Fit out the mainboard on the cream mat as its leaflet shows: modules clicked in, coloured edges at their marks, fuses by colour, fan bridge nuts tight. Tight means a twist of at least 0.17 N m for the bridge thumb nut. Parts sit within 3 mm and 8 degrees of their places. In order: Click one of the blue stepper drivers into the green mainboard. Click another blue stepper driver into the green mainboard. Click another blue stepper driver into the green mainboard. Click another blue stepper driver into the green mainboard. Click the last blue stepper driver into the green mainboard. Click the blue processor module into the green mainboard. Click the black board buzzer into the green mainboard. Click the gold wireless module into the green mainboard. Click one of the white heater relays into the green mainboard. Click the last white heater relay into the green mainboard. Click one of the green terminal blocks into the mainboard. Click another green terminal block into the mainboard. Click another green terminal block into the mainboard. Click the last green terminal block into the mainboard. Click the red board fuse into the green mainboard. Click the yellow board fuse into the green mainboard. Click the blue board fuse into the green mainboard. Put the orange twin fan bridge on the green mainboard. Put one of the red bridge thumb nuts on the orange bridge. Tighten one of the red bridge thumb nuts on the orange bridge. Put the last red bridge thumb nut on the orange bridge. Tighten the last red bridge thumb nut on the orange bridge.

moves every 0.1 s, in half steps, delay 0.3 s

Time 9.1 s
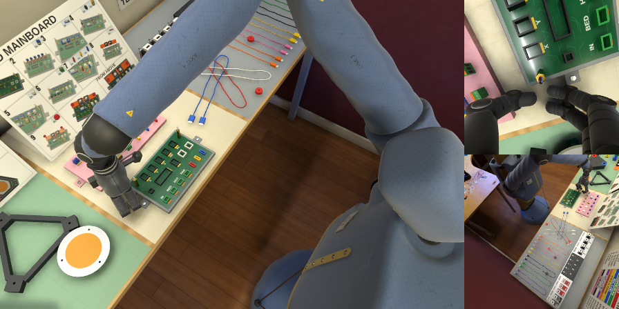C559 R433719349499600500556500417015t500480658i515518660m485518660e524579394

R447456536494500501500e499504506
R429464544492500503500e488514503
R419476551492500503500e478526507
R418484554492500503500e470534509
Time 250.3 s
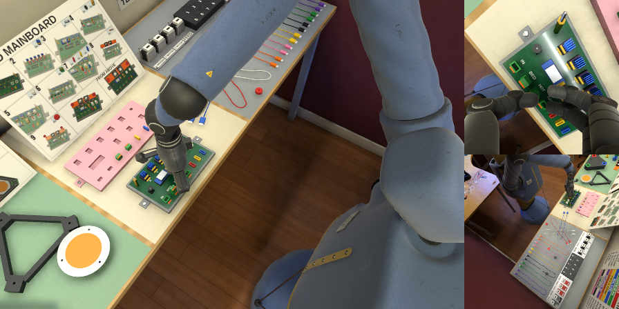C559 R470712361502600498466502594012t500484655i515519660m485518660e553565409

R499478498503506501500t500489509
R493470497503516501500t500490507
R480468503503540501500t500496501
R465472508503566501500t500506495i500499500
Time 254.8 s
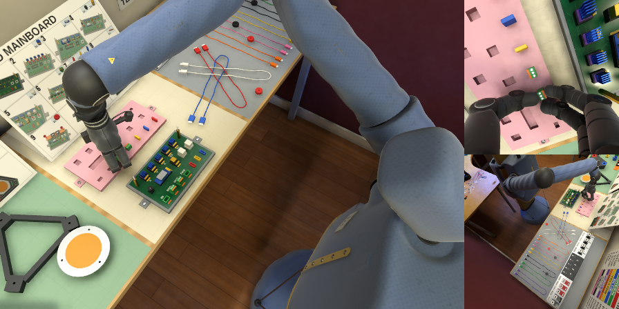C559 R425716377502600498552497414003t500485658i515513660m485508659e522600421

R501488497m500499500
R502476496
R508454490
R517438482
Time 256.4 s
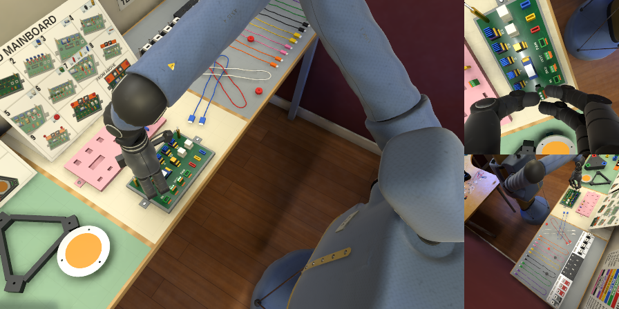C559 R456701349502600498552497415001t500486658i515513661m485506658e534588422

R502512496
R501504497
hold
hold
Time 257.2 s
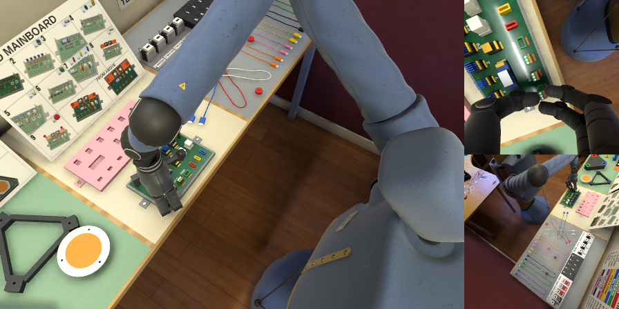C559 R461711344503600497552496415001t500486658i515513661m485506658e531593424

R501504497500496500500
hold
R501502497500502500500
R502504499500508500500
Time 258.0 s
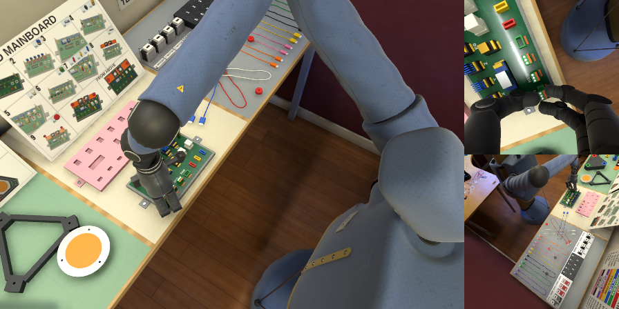C559 R461712345504600498550496414001t500486658i515514661m485506658e530594424

R501502497500494500500
R502502499500490500500
Rt500505498i500491496m500499500
hold
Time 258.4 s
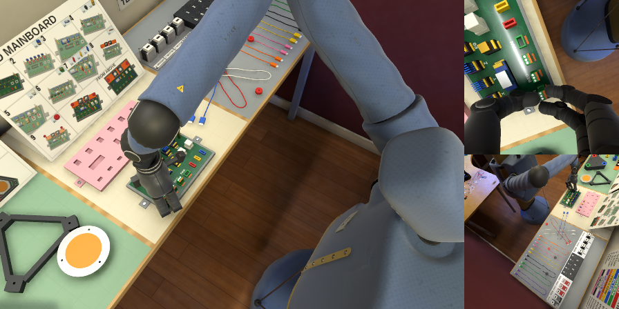C559 R461713345504600497552496415001t500486658i515514661m485506658e530595424

R501504497
hold
hold
hold
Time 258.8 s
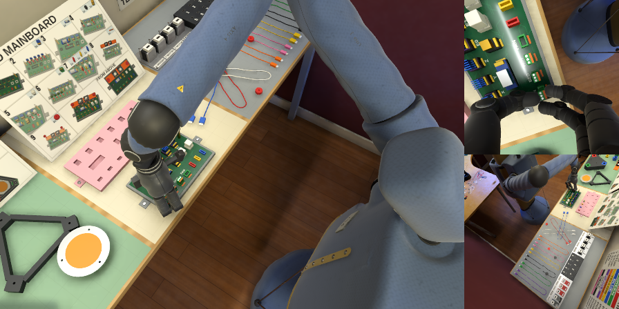C559 R461713345504600497555496417001t500486658i515514661m485505658e530594424

R502498499500496500500t500507496i500492496m500499499
R502496499500492500500t500512494i500488494m500495497
Rt500514491i500485492m500492495
R502498499502496499500t500514491
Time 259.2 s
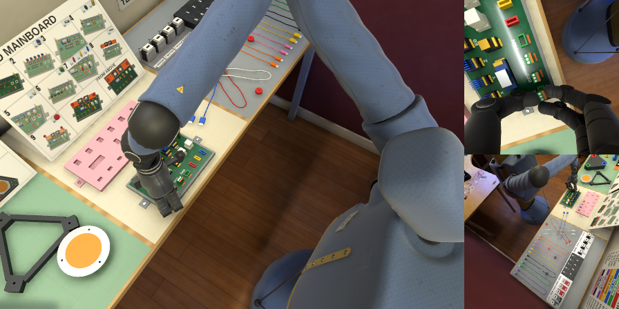C559 R461713344504600497555496417000t500487658i515512660m485505658e529595424

R502500499t500514491i500483491
R501500497m500495497
hold
hold
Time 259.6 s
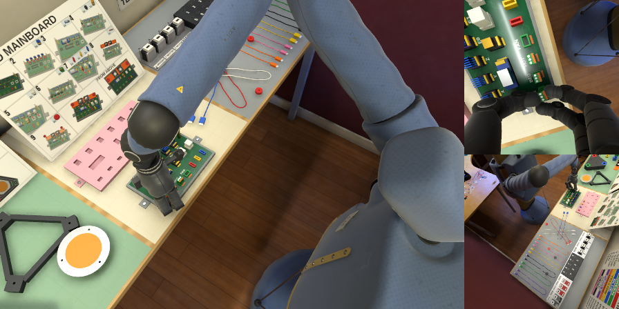C559 R461713345505600498559496419000t500488658i515512660m485501656e530594424

R501500497504510502500
R501500497508520502500e493492481
R500500496513522501500
R500500496513520501500
R501500497507512500500
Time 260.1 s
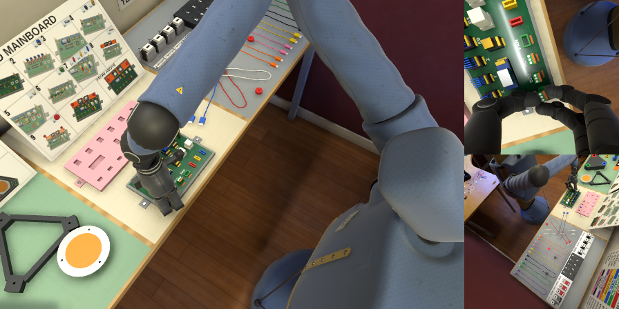C559 R461713345504600499557497418000t500488658i515512660m485500656e529594423

hold
R502500499500502500500
hold
hold
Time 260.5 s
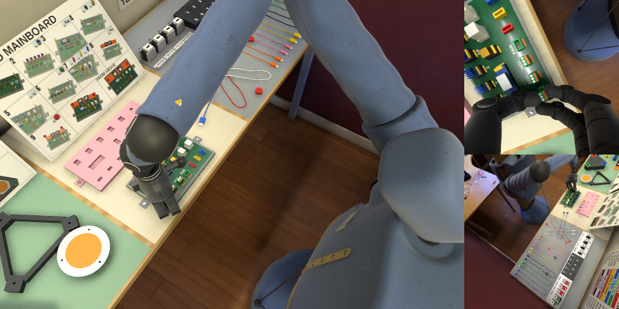C559 R461713345504600506545503411000t500488658i515512660m485500656e527591418

hold
R501500497500498500500
R502500499
hold
R502502499
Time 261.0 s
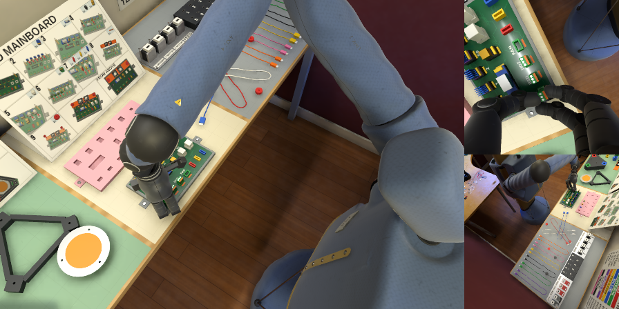C559 R461713345504600506544503410000t500488658i515512660m485500656e527592418

hold
R501504497
hold
R501504497
hold
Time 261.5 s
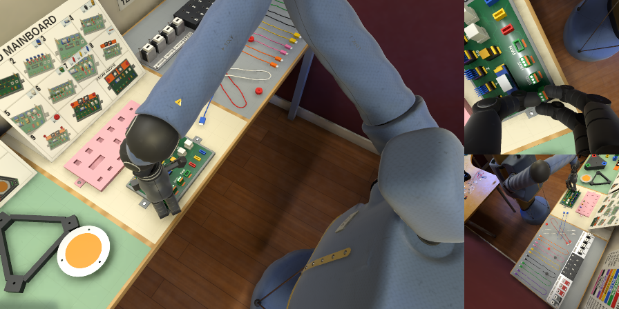C559 R461713345504600506545503411000t500488658i515512660m485500656e527592418

hold
R501506497
R501510497
R501514497
R501514497
R502512496
hold
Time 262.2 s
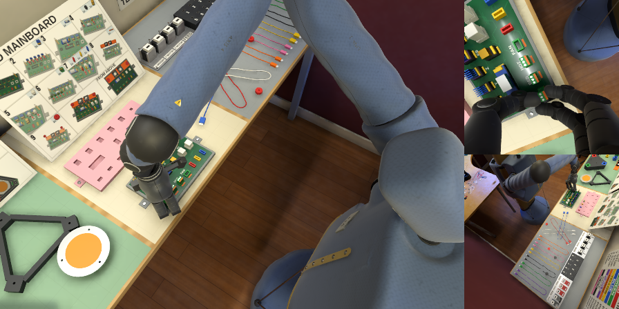C559 R461714345504600506545503411000t500488657i515513660m485500656e527592418

R501512497
Rt500515491i500484493
R501510497
R501504497
R501496497t500511494i500487495m500497498
R499496498t500504498i500495498m500499499
Rt500499500i500500499m500501500
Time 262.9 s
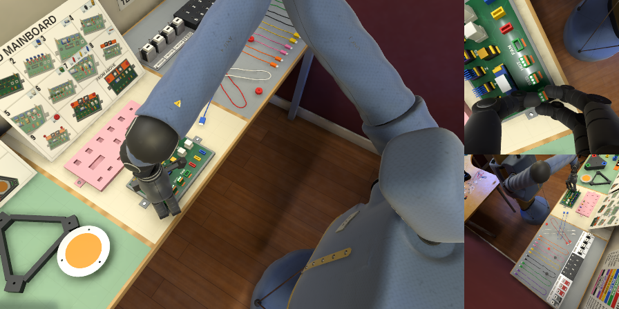C559 R461714345504600506545503411000t500488657i515513659m485500655e526593418

Rt500497500i500502500m500502500
Rt500496500i500502500m500503500
R501498497t500496500i500503500m500504500
R501498497t500493500i500506500m500513502
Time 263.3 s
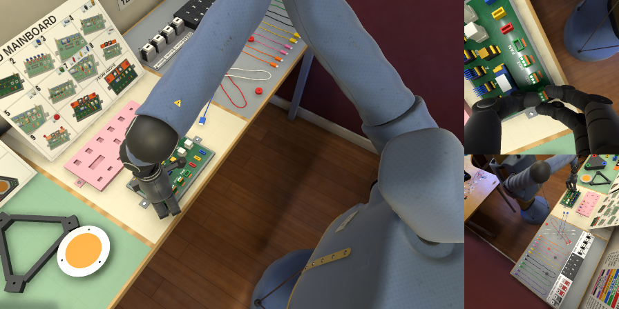C559 R461714345504600506545503411000t500487658i515514660m485501656e527592418

Rt500496500m500513503
Ri500501500m500511503
Rt500500501m500506502
R501496497
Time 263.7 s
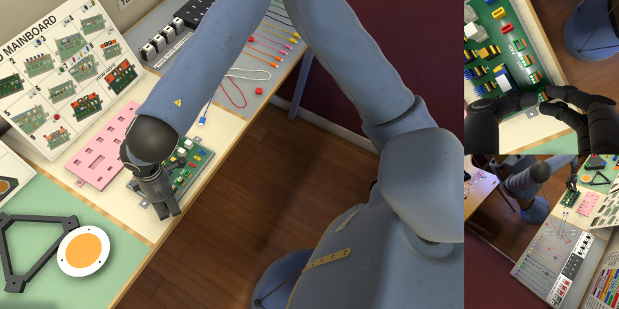C559 R461714345504600506545503411010t500481658i515519660m485510657e527592418

R501490497m500502501
R501482497
R501474497
R502472499
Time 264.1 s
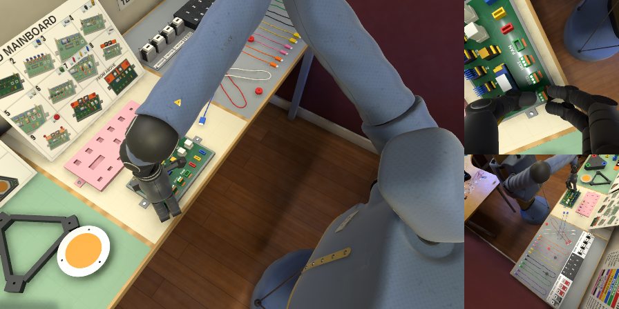C559 R461714345504600506545503411015t500480659i515519660m485518659e527592418

R500478500
R499486498
hold
R501496497
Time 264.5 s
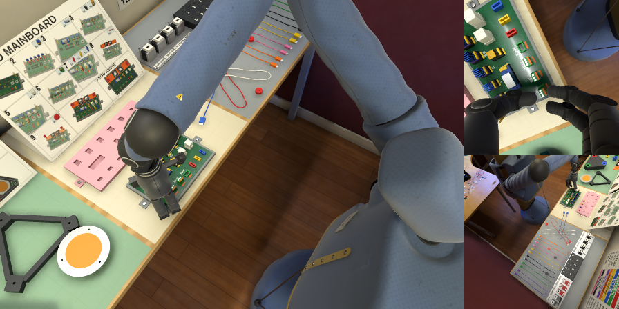C559 R461709345504600505545503411016t500480659i515519660m485518660e529590418

hold
hold
R509498492497500502500
R517496485493500504500
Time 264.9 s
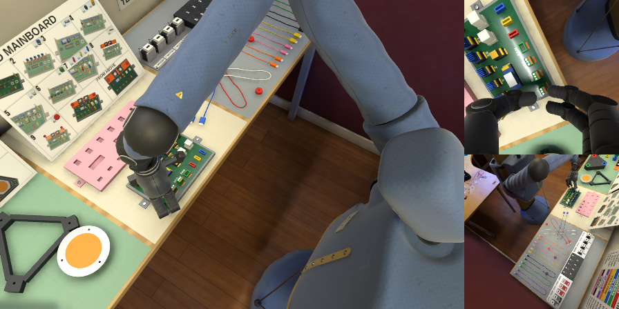C559 R461708345504600506545503411016t500480659i515518660m485518660e529589418

R521498485493500507500e516508530
R518504484493500507500e512510528
R510508489e506512520
R504508495e499512510
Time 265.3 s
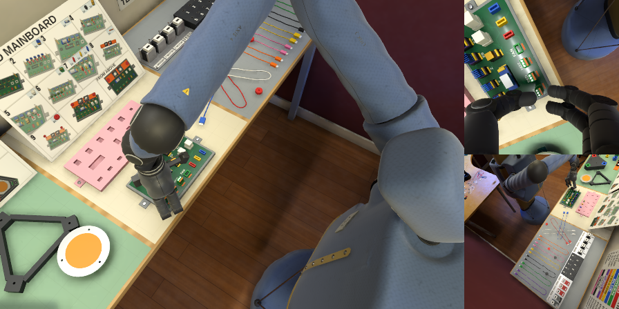C559 R463707343502600503545501411016t500480659i515518660m485518660e531590420

R501506497499498498500e497508507
R500504500500496500500
R500506500
R500508500500498500500
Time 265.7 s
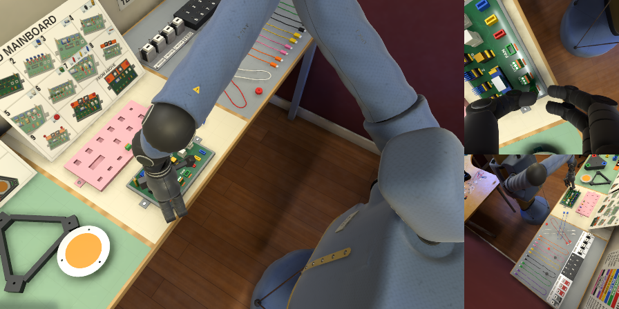C559 R465709342499600500545500411016t500480659i515518660m485518660e532591424

R500512500
R500514500t500498501
R499516498t500498502
R499520498t500497504
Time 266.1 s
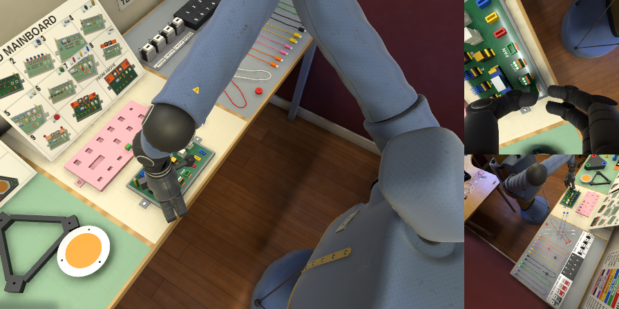C559 R465710342499600500547500412014t500481657i515518660m485518660e532592424

R499522498t500497505
R501522497t500496506
R502518499t500495507
Rt500494508
